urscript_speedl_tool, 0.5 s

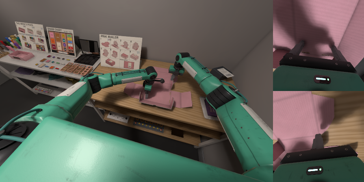R 313 585 600, -6 100 1, 97 6 -26, 0. L 95 624 479, 0 100 0, -27 0 -96, 99. Base. Camera 639, 0 78 62, 100 0 0

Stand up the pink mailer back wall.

speedl(in_tool([-0.057, 0.012, -0.032, -0.09, 0.01, 0.00]), a=5) # right
rq_move(254) # right
speedl(in_tool([0.000, 0.000, 0.000, 0.00, 0.00, 0.00]), a=5) # left
rq_move(24) # left
set_base([0.000, 0.000, 0.000])
